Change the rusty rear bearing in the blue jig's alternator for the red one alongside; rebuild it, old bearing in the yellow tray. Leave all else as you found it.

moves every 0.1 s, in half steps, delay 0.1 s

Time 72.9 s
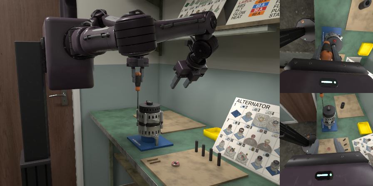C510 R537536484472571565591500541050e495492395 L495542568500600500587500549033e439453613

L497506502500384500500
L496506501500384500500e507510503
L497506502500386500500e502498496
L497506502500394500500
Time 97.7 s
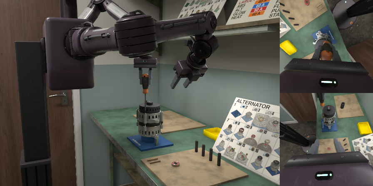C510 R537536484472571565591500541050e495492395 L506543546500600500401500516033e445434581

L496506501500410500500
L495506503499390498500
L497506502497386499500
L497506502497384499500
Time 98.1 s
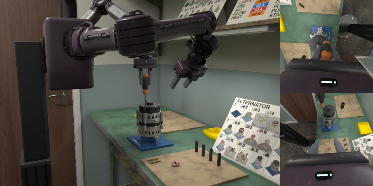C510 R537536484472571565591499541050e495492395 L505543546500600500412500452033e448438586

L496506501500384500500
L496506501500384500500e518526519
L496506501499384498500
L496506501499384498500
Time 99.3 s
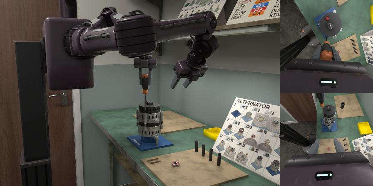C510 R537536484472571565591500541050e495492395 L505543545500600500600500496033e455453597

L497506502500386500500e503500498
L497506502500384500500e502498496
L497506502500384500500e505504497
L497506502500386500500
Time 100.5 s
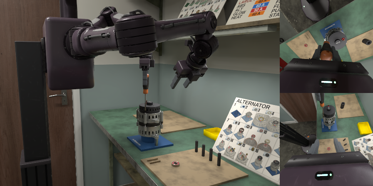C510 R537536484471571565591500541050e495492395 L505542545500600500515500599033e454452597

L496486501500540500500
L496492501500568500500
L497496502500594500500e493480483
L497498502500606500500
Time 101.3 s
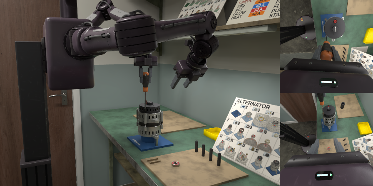C510 R537536484471571565591500541050e495492395 L505540545500600500596500528033e450444592

L497500502499608498500
L497498502499608498500
L496498501500608500500e491478472
L497498502500608500500
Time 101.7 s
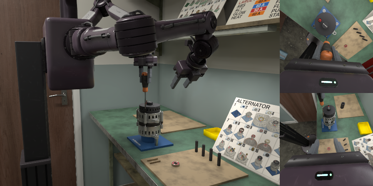C510 R537536484471571565591500541050e495492395 L505540545500600500580500440033e448440589

L498498501499608498500
L496498501499608498500e491480470
L496498501500610500500e497488478
L497498502500610500500e502498489
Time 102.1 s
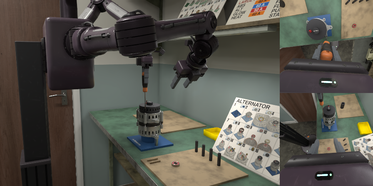C510 R537536484472571565591500541050e495492395 L505540546500600500510500400033e445434583

L497498502500608500500e504502495
L497498502500608500500e506502498
L498498501499608498500e506502498
L498498501499608498500e504502499
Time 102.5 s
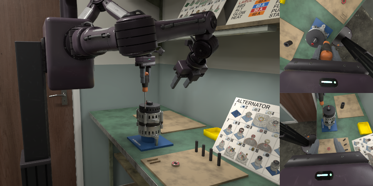C510 R537536484472571565591500541050e495492395 L505540546500600500441500419033e444434582

L496498501500608500500e506504498
L496498501500608500500e505502494
L496498501500602500500e506504498
L496498501500564500500
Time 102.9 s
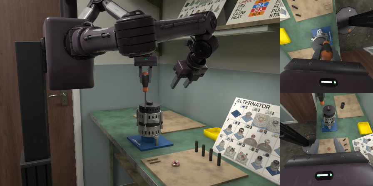C510 R537536484471571565591500541050e495492395 L505540546500600500400500498033e444434582

L497500502500522500500
hold
L497498499500500500500
L497498499
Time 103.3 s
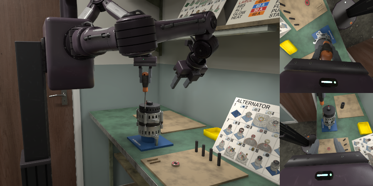C510 R537536484472571565591500541050e495492395 L505540546500600500401500517033e444434582

L497504502
L497510502
L498514501
L498512501500492500500
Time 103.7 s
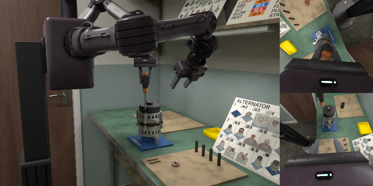C510 R537536484472571565591500541050e495492395 L505541545500600500401500517033e445434582

L496508501500452500500
L494506502499410498500
L495506503499390498500
L497506502497386499500
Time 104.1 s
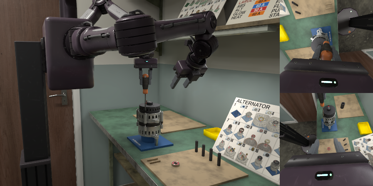C510 R537536484472571565591499541050e495492395 L505543545500600501402500482033e447437584

L497506502497384499500
L496506501500384500500
L497506499500384500500e517528517
L496506501499386498500
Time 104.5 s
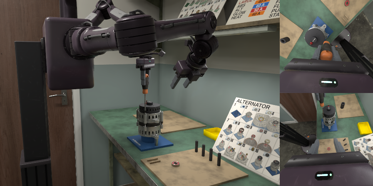C510 R537536484472571565591500541050e495492395 L505543546500600500460500408033e450443591

L496506501499386498500
L496506501499384498500e517528517
L498506501499384498500
L498506501499384498500
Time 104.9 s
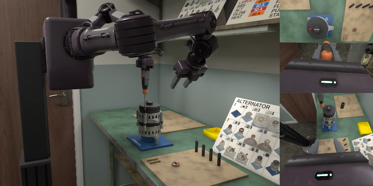C510 R537536484472571565591499541050e495492395 L505543545500600500543500410033e453448594

L498506501499384498500e514528513
L498506501499384498500e509518506
L497506502499386498500e506508501
L497506502499386498500e504506499
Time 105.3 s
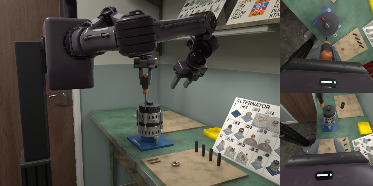C510 R537536484472571565591500541050e495492395 L505542545500600500594500465033e455452597

L497506502500384500500e503502498
L497506502500384500500e506508498
L497506502500386500500e505502497
L497506502500384500500e506506498
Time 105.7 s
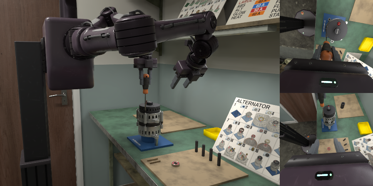C510 R537536484472571565591500541050e495492395 L505542545500600500588500548033e455453597

L496506501500384500500e505504497
L496506501500392500500e503504498
L496506501500432500500
hold
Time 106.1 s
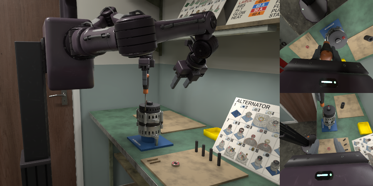C510 R537536484472571565591500541050e495492395 L506542545500600500522500598033e455452597

hold
hold
L495496503500506500500
L495488503500512500500
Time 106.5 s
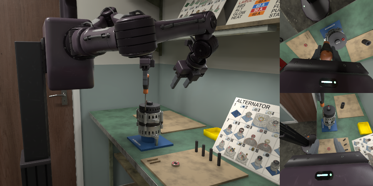C510 R537536484472571565591499541050e495492395 L506542545500600500513500599033e455453597

L496484501500524500500
L496486501500540500500
L496492501500568500500e494480487
L496496501500594500500e491476484
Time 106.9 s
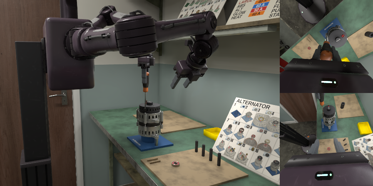C510 R537536484471571565591500541050e495492395 L505540545500600500537500593033e454451597

L496498501500606500500
L497498502500608500500e493480483
L497498502500610500500
L496498501499610498500e491476480
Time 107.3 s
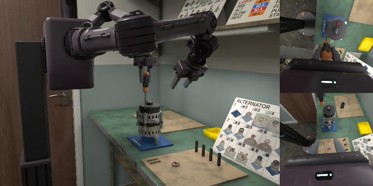C510 R537536484471571565591500541050e495492395 L505540545500600500593500538033e451446594

L496498501499608498500
L497498502500608500500
L497500502500608500500e492480474
L498498501500608500500
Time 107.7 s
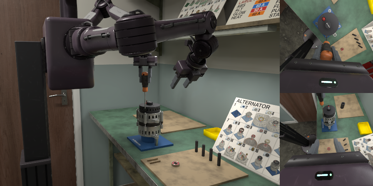C510 R537536484472571565591500541050e495492395 L505540545500600500590500457033e449441590

L496498501500610500500
L497498502499608498500e491480472
L497498502499608498500
L497498502500608500500
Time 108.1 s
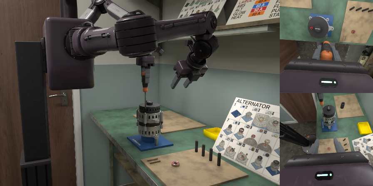C510 R537536484471571565591500541050e495492395 L505540545500600500539500408033e446436585

L497498502500608500500e500494483
L497498499500608500500e506504498
L497498499500610500500e504504499
L497500502500610500500e505502497
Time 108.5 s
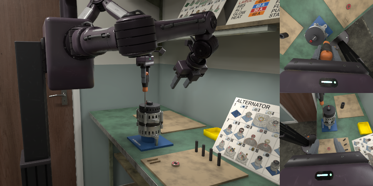C510 R537536484472571565591500541050e495492395 L505540545500600500459500409033e444434582

L497498502500608500500e503502498
L496498501500608500500e504500495
L496498501500608500500e505500497
L496498501500600500500e506502498
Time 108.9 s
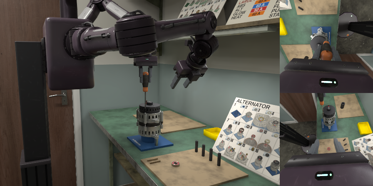C510 R537536484472571565591500541050e495492395 L505540545500600500402500478033e444434581

L498498501498564501500
hold
hold
L496500501
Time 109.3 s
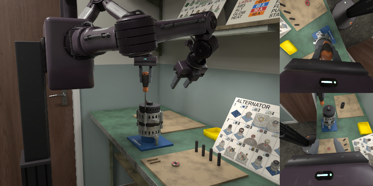C510 R537536484471571565591500541050e495492395 L506540545500600500401500517033e444434581

hold
L496504501
L497510502
L497514502
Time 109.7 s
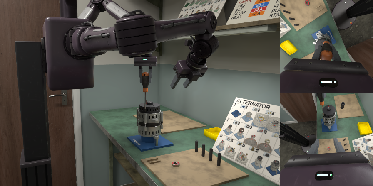C510 R537536484471571565591500541050e495492395 L506540545500600500401500516033e445434581

L497512502502494499500
L497508502502454499500
L495506503500408500500
L495506503499388498500
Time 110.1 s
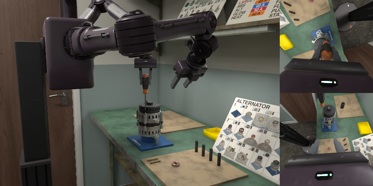C510 R537536484472571565591499541050e495492395 L506542545500600501400500493033e446435582

L495506503499386498500
L497506502497386499500
L497506502498384501500e518528522
L496506501500384500500
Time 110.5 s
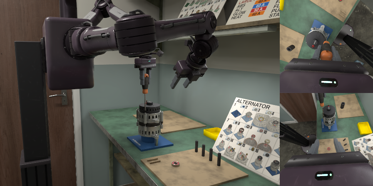C510 R537536484472571565591499541050e495492395 L505542546500600500432500427033e449441589

L496506501500384500500
L497506502499384498500
L497506502499384498500e516528516
L497506502499386498500
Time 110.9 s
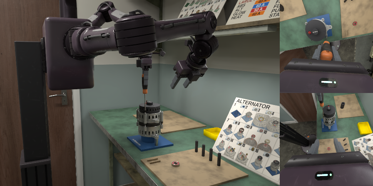C510 R537536484472571565591499541050e495492395 L505542545500600500513500401033e452446594

L497506502500386500500
L498506501500384500500e515528511
L497506502500384500500
L497506502500384500500e507508503
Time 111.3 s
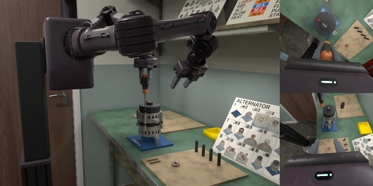C510 R537536484472571565591500541050e495492395 L505542545500600500589500454033e454451597

L497506502500384500500e504502499
L497506502502386499500e502498496
L497506502500386500500e504506499
L497506502500384500500e503504498
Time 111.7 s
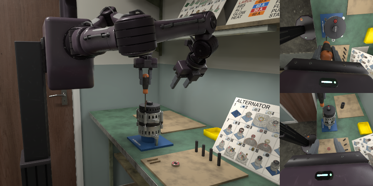C510 R537536484472571565591499541050e495492395 L505542545500600500593500538033e455452597

L497506502500384500500e505504497
L497506502500384500500e504506499
L497506502500392500500e503502498
L495506503500432500500
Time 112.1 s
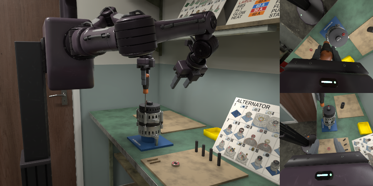C510 R537536484472571565591500541050e495492395 L505542545500600500541500591033e455452597

hold
L497506502500496500500
L497506502
L497504502
L496496501500506500500
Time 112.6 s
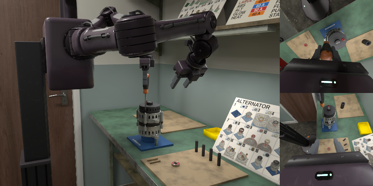C510 R537536484472571565591499541050e495492395 L506542545500600500512500599033e455452597

L496488501500514500500
L497484502500524500500
L495486503500540500500
L494492502500568500500e494480487
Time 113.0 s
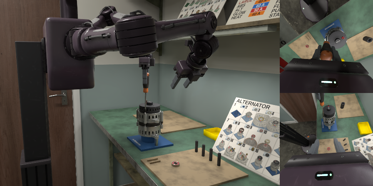C510 R537536484471571565591500541050e495492395 L506541545500600500519500598033e454451597

L496496501500594500500e492476481
L497498499500606500500
L498498501500608500500
L497498502500608500500e491476480
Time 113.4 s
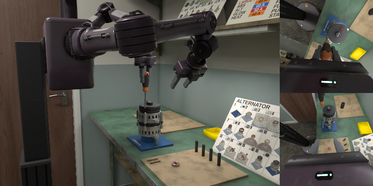C510 R537536484472571565591500541050e495492395 L505540545500600500577500564033e452447594

L497500502500610500500
L496498501499610498500
L496498501499608498500e490476478
L495498503500608500500
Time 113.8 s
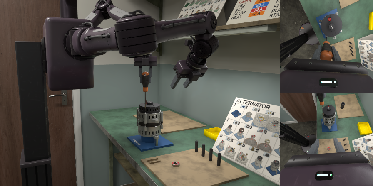C510 R537536484471571565591500541050e495492395 L505540545500600500599500486033e449442591

L497498502500608500500
L498500501500608500500e491480472
L498498501499608498500
L496498501499608498500
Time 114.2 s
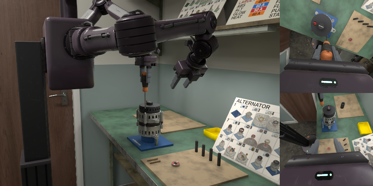C510 R537536484472571565591500541050e495492395 L505540545500600500566500425033e446437585

L496498501500610500500
L497498502500608500500e501496487
L497498502500608500500e504504499
L497498502500608500500e506504501
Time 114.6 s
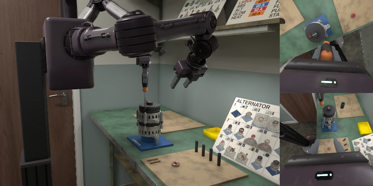C510 R537536484471571565591500541050e495492395 L505540546500600500488500401033e444434581

L497498502500608500500e504500495
L496498501500610500500e505502497
L496498501500610500500e506504501
L497498499500608500500e505502497
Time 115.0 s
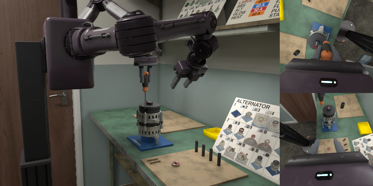C510 R537536484471571565591500541050e495492395 L505540546500600500419500441033e444434582

L498500501500600500500e507504500
L497500502500562500500
L497498502500522500500
L496498501500504500500
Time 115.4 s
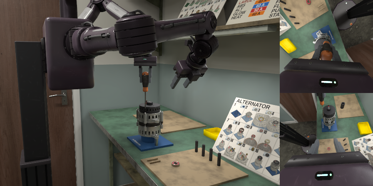C510 R537536484472571565591500541050e495492395 L505540545500600500401500512033e444434582

L496498501
hold
L496504501
L497510499
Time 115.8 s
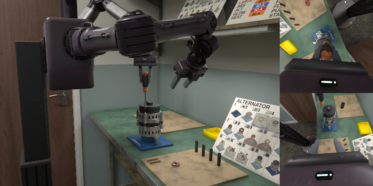C510 R537536484471571565591500541050e495492395 L505540545500600500401500517033e444434582

L498514501
L498512501500492500500
L497508502500452500500
L494506502499410498500
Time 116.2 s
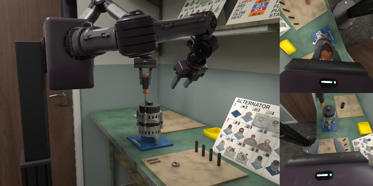C510 R537536484472571565591500541050e495492395 L506542545500600500401500514033e446435582

L495506503499390498500
L497506502497386499500
L497506502498384501500
L496506501500384500500
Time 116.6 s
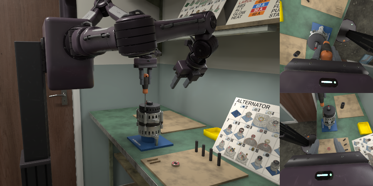C510 R537536484472571565591499541050e495492395 L505542545500600500418500443033e449440588

L496506501499386498500e515526519
L496506501499386498500
L496506501499384498500
L496506501499384498500
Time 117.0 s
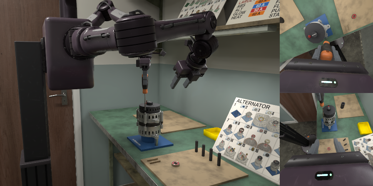C510 R537536484472571565591499541050e495492395 L505542545500600500501500400033e451445592

L497506502497384499500e515528514
L498506501498384501500
L497506499500386500500
L496506501500386500500e509516506
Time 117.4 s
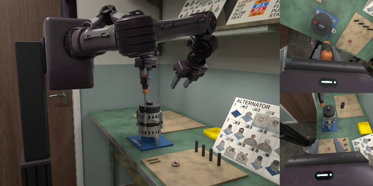C510 R537536484472571565591500541050e495492395 L505542545500600500570500429033e454450596

L496506501499384498500e504506502
L496506501499384498500e504506502
L496506501500384500500e503502498
L497506502500384500500e504504499
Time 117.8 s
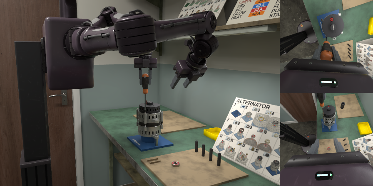C510 R537536484472571565591499541050e495492395 L505542545500600500600500507033e455452597

L497506502500386500500e503502498
L497506502500386500500e507508500
L497506502500384500500e505504497
L497506502500392500500e504504499
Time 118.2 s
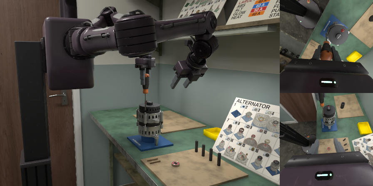C510 R537536484472571565591500541050e495492395 L505542545500600500551500586033e455452597

L496506501500434500500
L496506501500476500500
hold
hold
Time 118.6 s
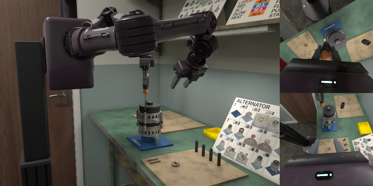C510 R537536484472571565591499541050e495492395 L505542545500600500512500599033e455453597

L495496503500506500500
L494488502500514500500
L496484501500524500500
L496486501500540500500
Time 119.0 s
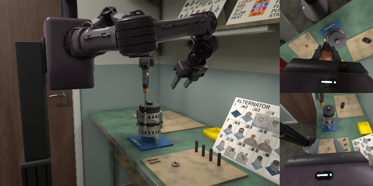C510 R537536484471571565591500541050e495492395 L505541545500600500517500599033e454452598

L496492501500568500500e494482487
L496496501500594500500e491476484
L497498502500606500500
L497498502500608500500e492478481
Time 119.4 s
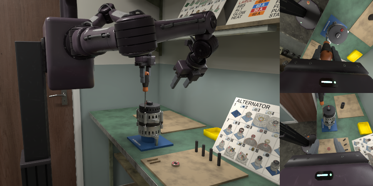C510 R537536484472571565591499541050e495492395 L505540545500600500570500572033e452448596

L498498501500608500500
L497498499500610500500
L496498501499610498500e491478480
L494500502499608498500
